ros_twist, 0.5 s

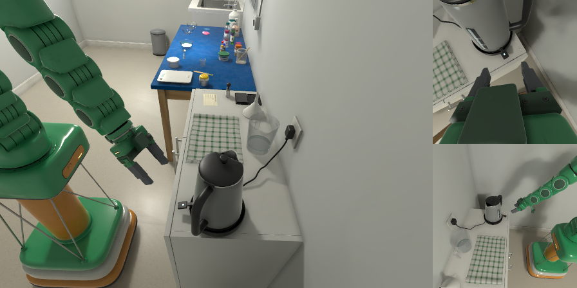R 554 -137 169, 55 -21 -81, -35 -94 0, 70. Camera 705 -526 641, 3 73 -68, 100 1 5

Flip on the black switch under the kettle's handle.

twist: {linear: {x: -0.048, y: 0.020, z: 0.059}, angular: {x: 0.02, y: 0.05, z: 0.01}}
gripper: {position: 0.094}
